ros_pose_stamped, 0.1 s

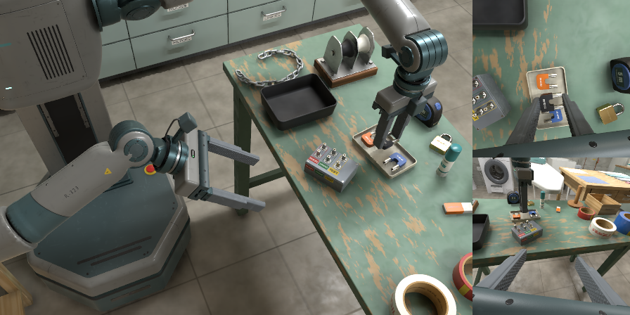R 506 339 125, 27 80 -54, 95 -32 0, 100. L 467 700 50, -1 0 -100, -15 99 0, 44. Camera 979 105 905, -56 23 -80, 38 92 0
right_pose: {position: {x: 0.5062, y: 0.3390, z: 0.1255}, orientation: {x: -0.713, y: -0.513, z: -0.388, w: 0.278}}
right_gripper: {position: 0.0999}
left_pose: {position: {x: 0.4665, y: 0.6998, z: 0.0505}, orientation: {x: 0.075, y: -0.997, z: -0.001, w: 0.003}}
left_gripper: {position: 0.0443}

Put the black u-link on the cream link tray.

right_pose: {position: {x: 0.5061, y: 0.3390, z: 0.1256}, orientation: {x: -0.713, y: -0.513, z: -0.388, w: 0.278}}
left_pose: {position: {x: 0.4676, y: 0.6976, z: 0.0438}, orientation: {x: 0.075, y: -0.997, z: 0.001, w: 0.000}}
left_gripper: {position: 0.0345}
